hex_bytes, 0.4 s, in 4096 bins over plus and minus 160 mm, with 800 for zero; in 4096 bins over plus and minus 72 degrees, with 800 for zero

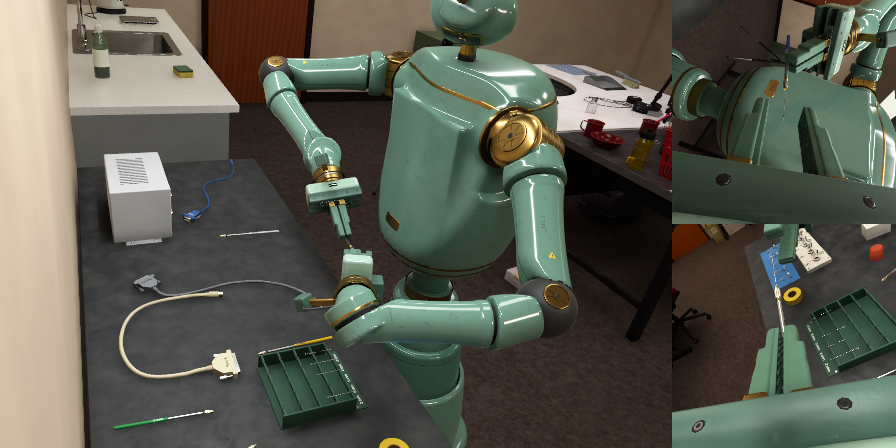R 81 555 966, 28 41 -87, -96 18 -22, 2. L 96 542 834, 4 19 98, -4 -98 19, 28. Camera 816, 6 49 87, 99 -11 0

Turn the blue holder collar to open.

800800800800800800FFF8238239C38907FEA79C82
